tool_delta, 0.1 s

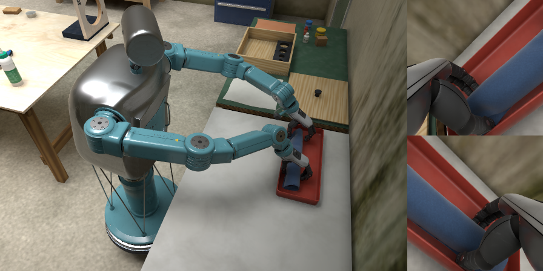R 344 938 710, 0 100 0, 95 0 -30, 54, tips 15 13 125, 21 82 126, 4 82 126. L 403 935 904, 0 100 0, -95 0 30, 53, tips 15 -12 124, 21 -80 125, 4 -81 125. Base. Camera 962, 0 72 70, 100 0 0

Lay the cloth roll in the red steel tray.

R501502500500500500502t500498500i500501500m500500500 L499498500500500500503t500501500i500499500m500498500 B500500500
